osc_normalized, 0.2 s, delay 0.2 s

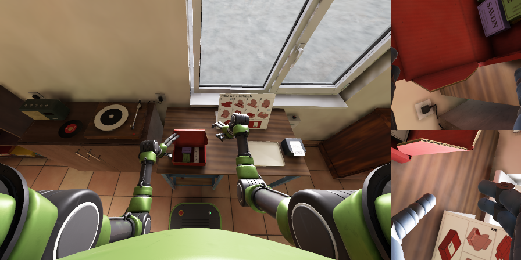R 598 -138 222, 49 51 -71, 67 31 68, 49, tips 0 -33 145, 12 34 146, -12 33 146. L 521 150 175, 63 -49 -60, -48 36 -80, 126, tips 0 79 143, 12 -74 147, -12 -74 147. Base. Head 0 58. Camera 103 0 1031, 53 0 -85, 0 -100 0

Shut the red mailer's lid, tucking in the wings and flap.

[0.007, 0.002, -0.003, 0.000, 0.000, 0.000, 0.13, 0.000, 0.000, 0.000, 0.000, 0.000, 0.000, 0.000, 0.000, 0.000, 0.228, 0.078, 0.080, -0.018, 0.140, -0.091, -1.00, 0.000, 0.000, 0.000, 0.000, 0.000, 0.000, 0.000, 0.000, 0.000, 0.000, 0.000, 0.000, 0.000, 0.000]
